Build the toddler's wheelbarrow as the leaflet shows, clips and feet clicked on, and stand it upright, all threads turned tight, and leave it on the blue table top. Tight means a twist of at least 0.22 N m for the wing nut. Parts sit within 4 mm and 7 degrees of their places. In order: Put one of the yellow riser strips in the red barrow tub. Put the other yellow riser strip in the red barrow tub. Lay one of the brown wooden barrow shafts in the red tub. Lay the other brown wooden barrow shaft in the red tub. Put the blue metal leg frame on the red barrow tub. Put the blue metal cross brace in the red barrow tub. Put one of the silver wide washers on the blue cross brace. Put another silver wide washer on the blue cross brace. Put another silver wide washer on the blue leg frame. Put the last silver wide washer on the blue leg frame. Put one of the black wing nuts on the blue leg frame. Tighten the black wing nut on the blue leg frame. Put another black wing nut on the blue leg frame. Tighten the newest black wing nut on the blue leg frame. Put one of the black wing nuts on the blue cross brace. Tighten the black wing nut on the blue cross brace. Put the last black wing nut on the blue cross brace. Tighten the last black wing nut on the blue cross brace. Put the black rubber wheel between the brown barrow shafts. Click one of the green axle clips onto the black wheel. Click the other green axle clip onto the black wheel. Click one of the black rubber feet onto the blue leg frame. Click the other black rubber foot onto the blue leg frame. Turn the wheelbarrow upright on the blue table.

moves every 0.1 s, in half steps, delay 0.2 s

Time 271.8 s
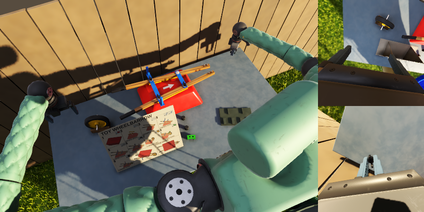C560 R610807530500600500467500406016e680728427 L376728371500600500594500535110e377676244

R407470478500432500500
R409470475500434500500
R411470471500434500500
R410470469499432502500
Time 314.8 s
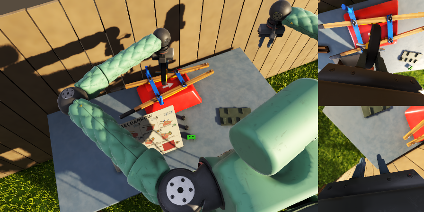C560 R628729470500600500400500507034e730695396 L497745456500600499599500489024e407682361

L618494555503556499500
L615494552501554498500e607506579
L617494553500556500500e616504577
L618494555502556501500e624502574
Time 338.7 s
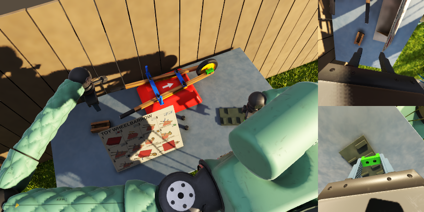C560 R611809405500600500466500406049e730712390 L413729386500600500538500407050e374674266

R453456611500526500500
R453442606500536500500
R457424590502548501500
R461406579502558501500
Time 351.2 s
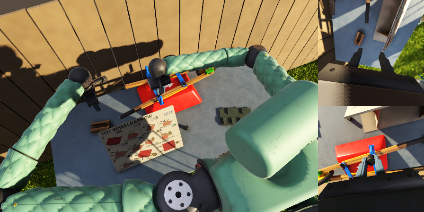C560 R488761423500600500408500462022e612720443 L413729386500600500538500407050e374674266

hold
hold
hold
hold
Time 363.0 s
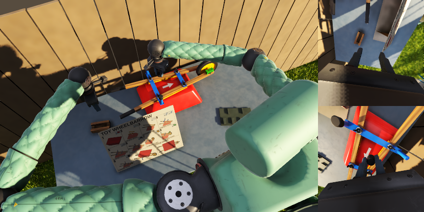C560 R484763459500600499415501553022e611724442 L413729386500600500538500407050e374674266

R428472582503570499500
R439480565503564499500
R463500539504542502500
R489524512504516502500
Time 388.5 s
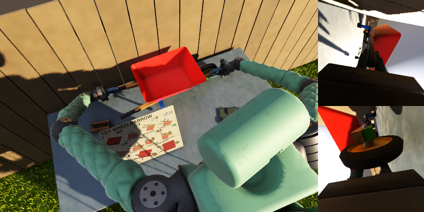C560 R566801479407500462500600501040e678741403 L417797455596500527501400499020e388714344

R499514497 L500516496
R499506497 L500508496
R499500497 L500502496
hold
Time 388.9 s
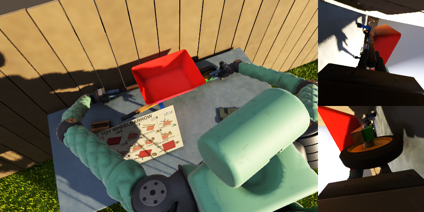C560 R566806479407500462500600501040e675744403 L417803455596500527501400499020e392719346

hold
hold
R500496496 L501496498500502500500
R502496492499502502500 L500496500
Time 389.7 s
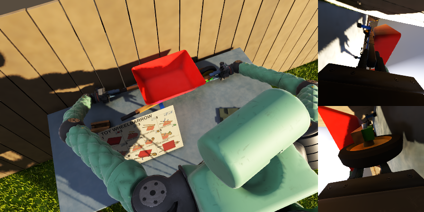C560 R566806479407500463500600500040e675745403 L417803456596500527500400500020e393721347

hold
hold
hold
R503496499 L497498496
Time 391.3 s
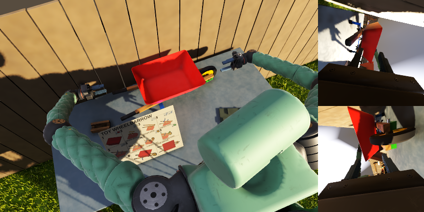C560 R585785485407500464500600500062e687733401 L398782451597500526500400500045e384709340

R498462499 L499464497
hold
hold
hold
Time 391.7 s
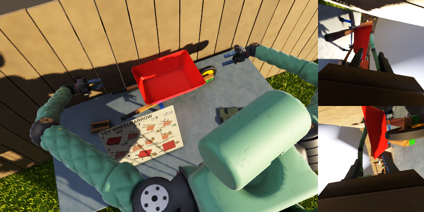C560 R584773485407500464500600500062e693726400 L398769451597500526500400500045e378697336

L500494496
hold
R500494496
R500494496 L498498495
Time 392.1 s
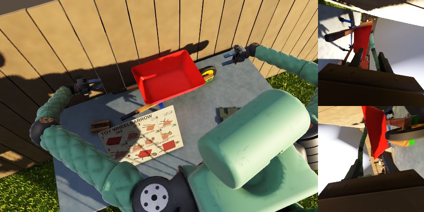C560 R584773485407500464500600500062e693726400 L398769451597500526500400500045e378697336

hold
hold
hold
hold
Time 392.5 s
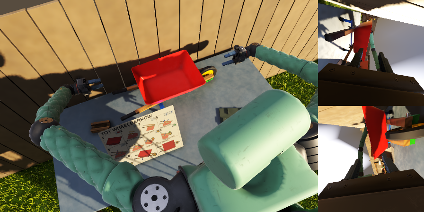C560 R584772485407500464500600500062e693726400 L398769450597500526500400500045e378697336

hold
hold
hold
hold
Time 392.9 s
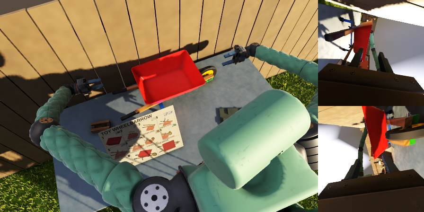C560 R584772485407499464500600500062e693726400 L398769450597500526500400500045e378697336

hold
hold
hold
hold
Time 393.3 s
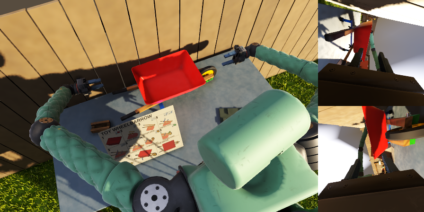C560 R584772485407499464500600500062e693726400 L398769450597500526500400500045e378697336

done
